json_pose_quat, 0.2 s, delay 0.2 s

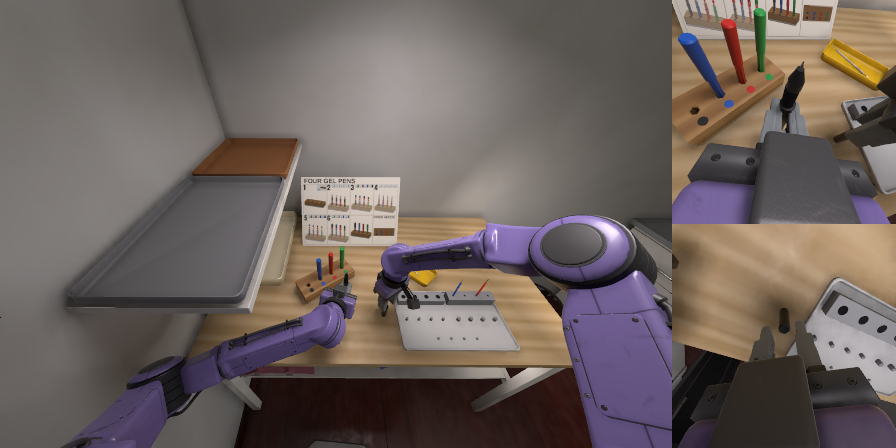R 523 -129 838, 0 0 -100, 62 -78 0, 30. L 546 3 871, 84 -21 -50, -25 -97 0, 11. Base. Camera 135 6 1492, 76 5 -65, 7 -100 0
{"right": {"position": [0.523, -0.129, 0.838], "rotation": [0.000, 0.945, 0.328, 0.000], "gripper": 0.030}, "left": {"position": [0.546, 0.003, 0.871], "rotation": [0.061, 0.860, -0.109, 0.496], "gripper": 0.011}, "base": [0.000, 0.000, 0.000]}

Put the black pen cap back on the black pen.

{"right": {"position": [0.522, -0.129, 0.817], "rotation": [0.000, 0.945, 0.327, 0.000]}, "left": {"position": [0.545, 0.003, 0.871], "gripper": 0.000}}
